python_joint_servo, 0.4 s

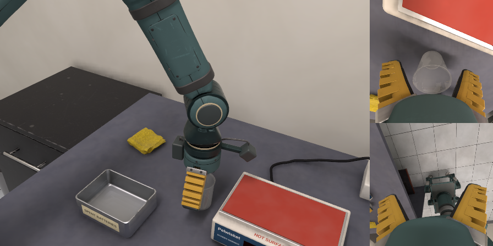R joints -35 42 -4 88 -16 62 41, 529 76 262, 0 0 -100, 0 -100 0, 87. L joints 55 29 -1 110 -24 26 -25, 312 564 44, 0 0 -100, 19 -98 0, 81. Torso joints 107. Camera 530 104 537, -41 73 -56, 87 50 2
right.servo_j([-0.608, 0.735, -0.073, 1.535, -0.282, 1.076, 0.709])
right.gripper.move(0.087)
left.servo_j([0.968, 0.506, -0.026, 1.919, -0.417, 0.457, -0.443])
left.gripper.move(0.081)
torso.move(0.107)

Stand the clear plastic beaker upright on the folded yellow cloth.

left.servo_j([0.966, 0.513, -0.029, 1.918, -0.419, 0.448, -0.440])
left.gripper.move(0.055)
